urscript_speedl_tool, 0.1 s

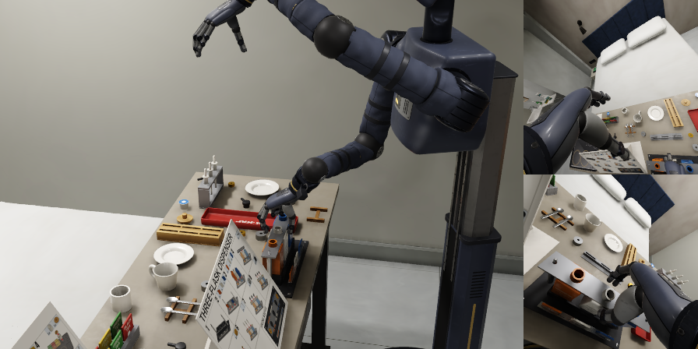R 27 1050 1741, 0 100 0, -98 0 22, 54, tips 15 12 125, 24 82 125, 7 82 125, -10 40 58, -22 40 53. L -116 506 1748, 0 100 0, 99 0 14, 96, tips 15 12 123, 21 -106 124, 4 -106 125, -13 -107 122, -28 -104 102. Base. Camera 1183, -1 45 89, 100 2 0

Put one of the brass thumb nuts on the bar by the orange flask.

speedl(in_tool([0.000, 0.000, 0.000, 0.00, 0.00, 0.00]), a=5) # right
rq_move(106) # right
set_thumb([0.000, 0.000, 0.000]) # right
set_index([0.000, 0.000, 0.000]) # right
set_middle([0.000, 0.000, 0.000]) # right
set_ring([0.000, 0.000, 0.000]) # right
set_little([0.007, -0.010, 0.023]) # right
speedl(in_tool([0.000, 0.000, 0.000, 0.00, 0.00, 0.00]), a=5) # left
rq_move(0) # left
set_thumb([0.000, 0.000, 0.000]) # left
set_index([0.000, 0.000, 0.000]) # left
set_middle([0.000, 0.000, 0.000]) # left
set_ring([0.000, 0.000, 0.000]) # left
set_little([0.000, 0.000, 0.000]) # left
set_base([0.000, 0.000, 0.00])
